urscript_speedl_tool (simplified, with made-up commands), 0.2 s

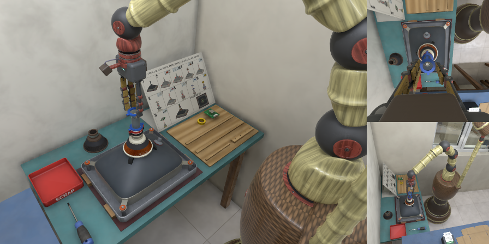R -139 506 688, 0 100 0, 66 0 -75, 44. Base. Camera 834, 3 63 77, 100 -5 0

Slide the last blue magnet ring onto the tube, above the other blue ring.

speedl(in_tool([0.005, -0.001, 0.062, 0.00, 0.00, 0.00]), a=5)
rq_move(187)
set_base([0.000, 0.000, 0.00])
